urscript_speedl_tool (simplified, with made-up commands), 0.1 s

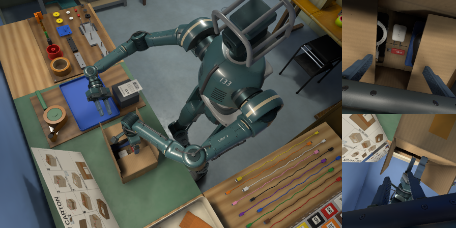R -193 1084 594, 41 27 -87, 67 56 49, 36. L -65 1157 486, 0 100 0, -43 0 90, 110. Base. Camera 1268, 9 87 49, 99 -11 0

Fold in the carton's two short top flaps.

right: speedl(in_tool([0.035, -0.062, -0.022, -0.15, 0.08, 1.10]), a=5)
right: rq_move(171)
left: speedl(in_tool([0.000, 0.000, 0.000, 0.00, 0.00, 0.00]), a=5)
left: rq_move(0)
set_base([0.000, 0.000, 0.00])
